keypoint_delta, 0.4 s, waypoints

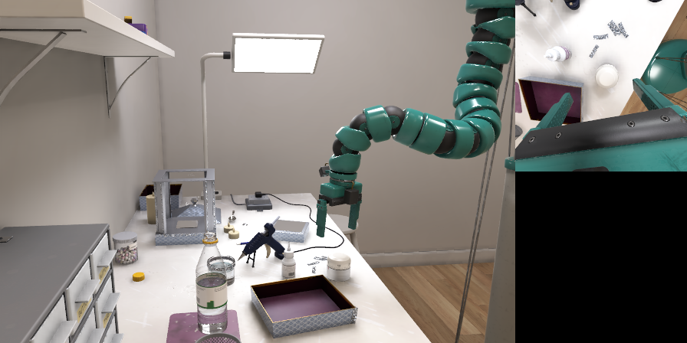R 206 388 1035, -7 100 0, 80 5 60, 110. Camera 528, 0 22 97, 100 0 0

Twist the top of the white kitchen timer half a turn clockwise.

R499541505510508507520494493
